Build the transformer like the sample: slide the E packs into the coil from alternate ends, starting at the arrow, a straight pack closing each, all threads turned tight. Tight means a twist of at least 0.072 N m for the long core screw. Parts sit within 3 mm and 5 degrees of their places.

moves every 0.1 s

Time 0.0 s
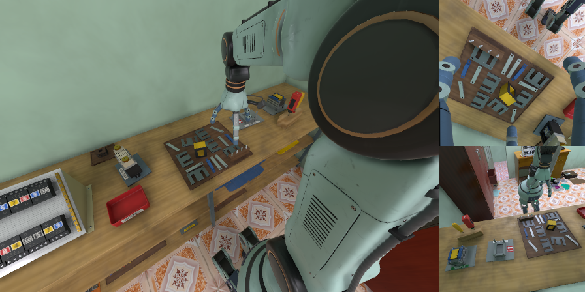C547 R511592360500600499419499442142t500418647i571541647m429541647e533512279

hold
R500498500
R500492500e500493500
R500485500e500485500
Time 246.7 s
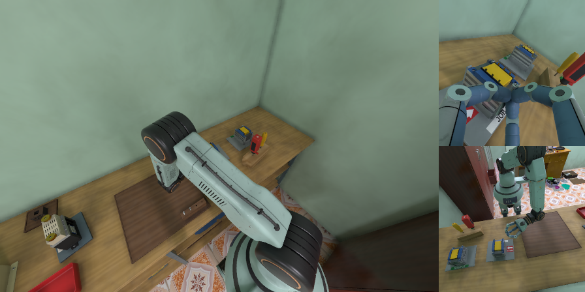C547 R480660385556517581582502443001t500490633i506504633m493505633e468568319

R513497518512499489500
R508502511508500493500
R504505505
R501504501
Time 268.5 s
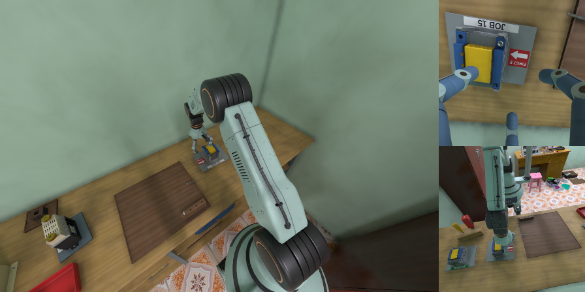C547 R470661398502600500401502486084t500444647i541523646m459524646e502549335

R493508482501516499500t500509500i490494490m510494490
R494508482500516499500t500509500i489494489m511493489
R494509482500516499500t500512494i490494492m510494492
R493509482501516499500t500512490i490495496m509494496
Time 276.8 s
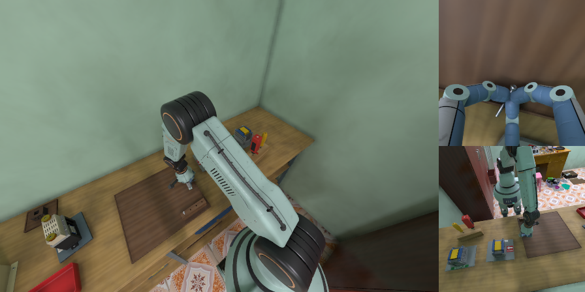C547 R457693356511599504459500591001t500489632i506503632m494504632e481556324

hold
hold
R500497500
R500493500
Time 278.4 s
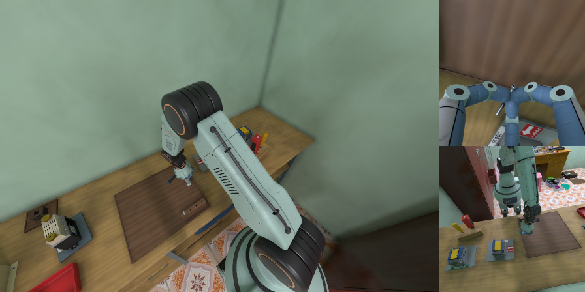C547 R457682356511599504459500591000t500489632i506503632m494504632e484549321

R501460501501497499500
R504452504503490498500
R507454506504482496500
R509467508505475494500
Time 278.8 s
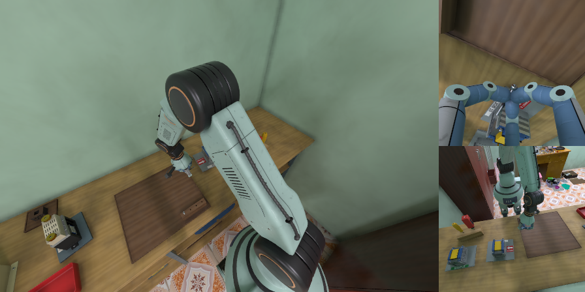C547 R459663358513598512442498582000t500490632i506503632m494504632e491537314

R510482510506471493500
R511492512506468491500
R511497512507468489500
R511500511507469488500
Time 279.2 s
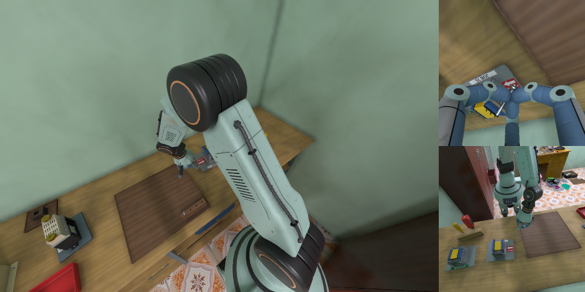C547 R464659363517595528411502546000t500490632i506503632m494504632e494533310

R511500511506469487500
R512499511505469486500
R512499511505470485500
R511500511505471483500
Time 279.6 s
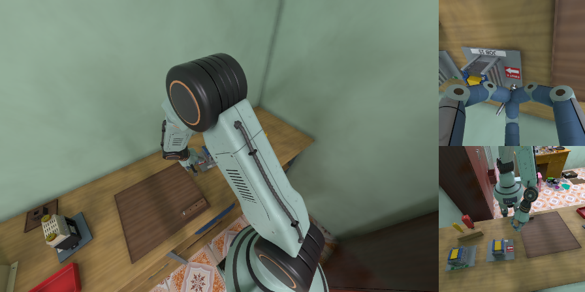C547 R469659369520588543402521503000t500489632i506503632m494504632e494533310

R511500511505472482500
R511500511505472481500
R512500511505473480500
R512500511505474479500
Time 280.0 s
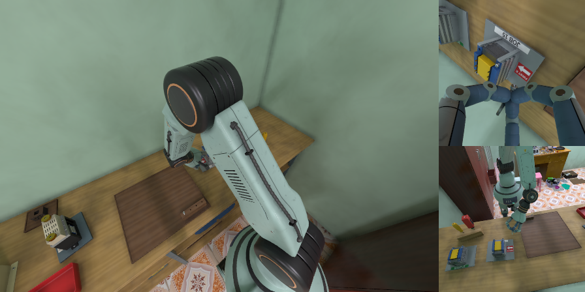C547 R474659374523578558419548467000t500490632i506503632m494504632e492534310

R512500512504475477500
R512500512504476476500
R512500511504477476500
R512500511504478475500
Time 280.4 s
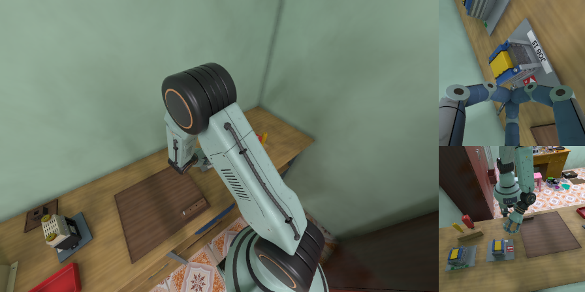C547 R480658380526566570457573447000t500490632i506503632m494504632e490537313

R512500511503479474500
R512501511503480473500
R511501512503481472500
R512501512503482471500
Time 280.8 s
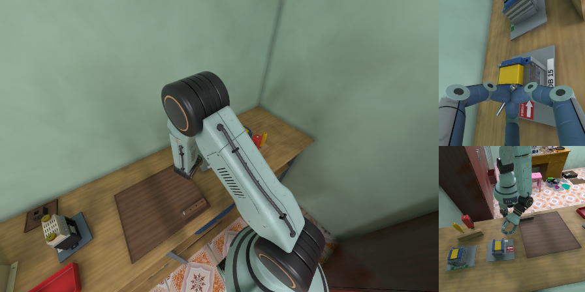C547 R485658385528553580506583444000t500490632i506503632m494504632e487542317

R513500511503483470500
R512500511503485470500
R511501512503486470500
R512501512503487469500
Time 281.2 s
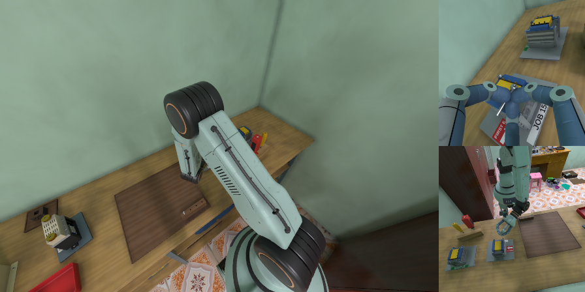C547 R490657390528537589554570454000t500490632i506503632m494504632e485549322

R513501512502489468500
R512501512502490468500
R512500511502491467500
R512500511503493468500
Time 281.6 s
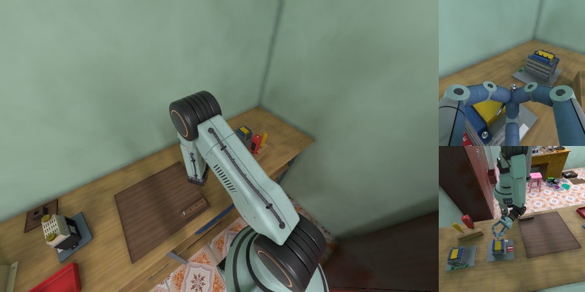C547 R495657396529520593587536465000t500490632i506503632m494504632e484558329

R511501511503495470500
R509504509502496476500
R506505505501498484500
R503504502501499492500
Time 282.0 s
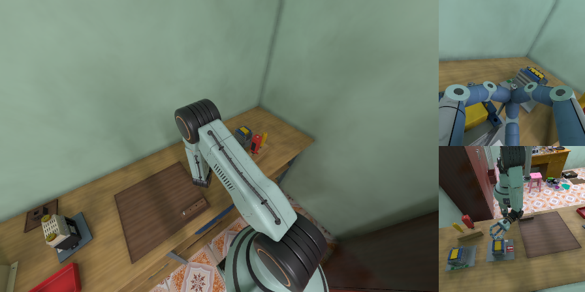C547 R498658399529509595595508470000t500490632i506503632m494504632e484566334

R501502501
hold
hold
hold
R501502500
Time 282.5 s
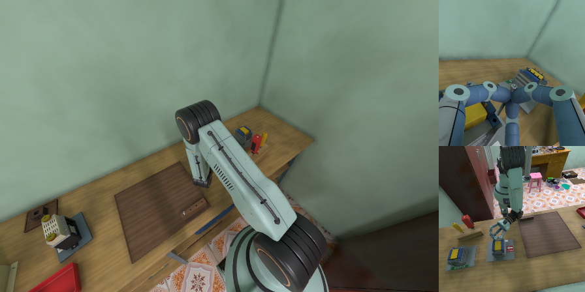C547 R498658399529508595595507470000t500490632i506503632m494504632e484567335

R501504500
R501506500499500500500
R501507500
R500505500
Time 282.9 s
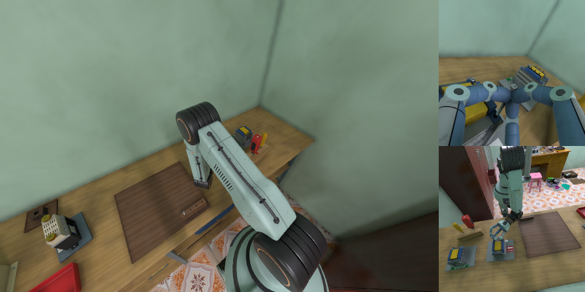C547 R499661399529509595595507470000t500490632i506503632m494504632e484569336

hold
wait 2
R500501500
R500502500
R500503500
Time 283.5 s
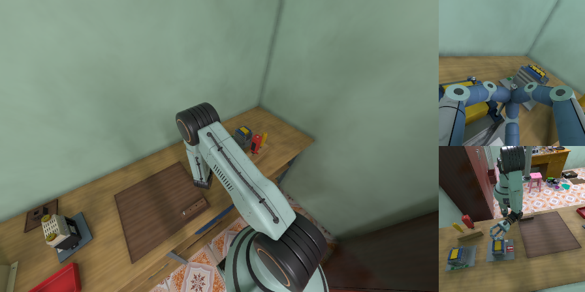C547 R499662399529509595595507470000t500490632i506503632m494504632e483570336

R500504500
R500504501
R500504501
R500505500
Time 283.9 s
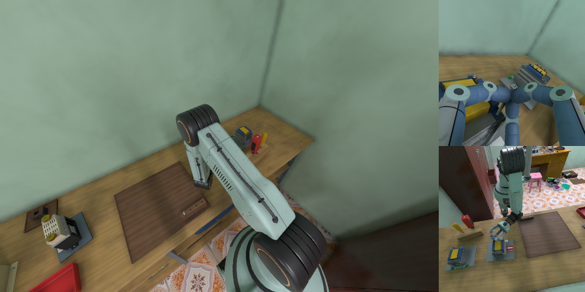C547 R499663399529509595595507470000t500490632i506503632m494504632e483572337

R500505500
R500505500
R500505500
R500503500
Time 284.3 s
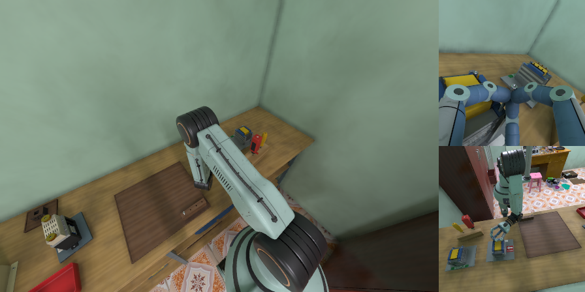C547 R499666399529509595595507470000t500490632i506503632m494504632e483574337

R500501500
Ri496498498m503497497
Rt500502499i497499498m502498498
hold
Ri498499498
R500499500t500499500i501501500m498500499
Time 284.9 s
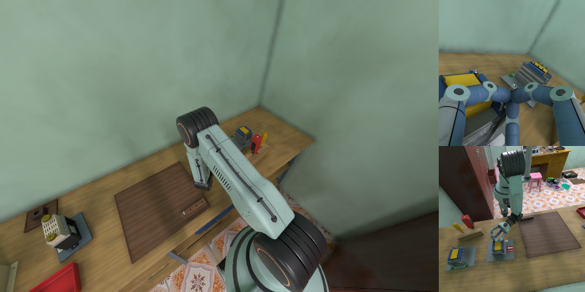C547 R499666399529509595595507470001t500490632i506504632m494504632e482574337

R500498500t500497501i505503501m495502500
R500497500t500496501i506504501m494503500
hold
hold
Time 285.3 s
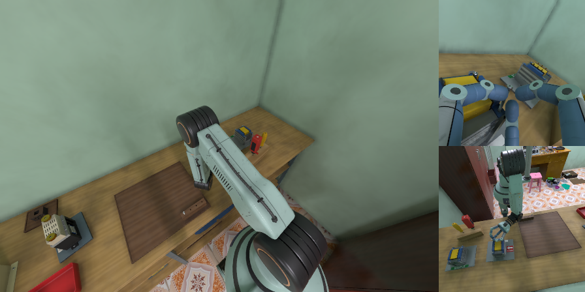C547 R499665399529509595595507470012t500486633i512507633m488507632e483573337

hold
hold
R500499500
R500498499
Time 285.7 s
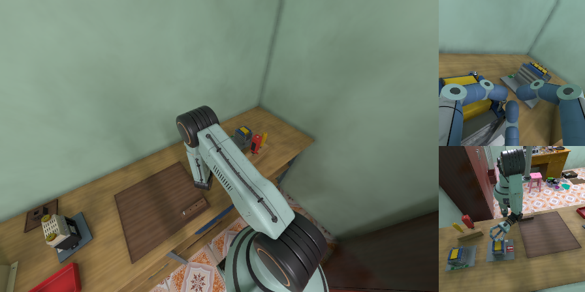C547 R499665399529509595595507470013t500486633i513508633m488507632e483573337

R499496496
R497492492
R496489489
R497488488
